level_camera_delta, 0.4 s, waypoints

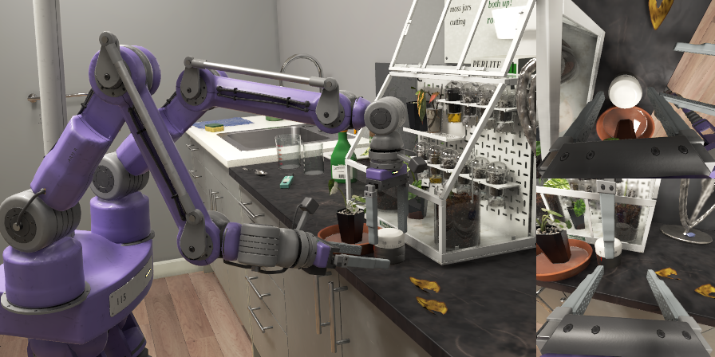R 164 417 1058, 86 31 42, 44 0 -90, 80. L 217 397 1133, 0 100 0, -78 0 -63, 80. Camera 1340, -2 23 97, 100 7 0

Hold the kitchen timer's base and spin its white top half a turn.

R500500500 L500504500
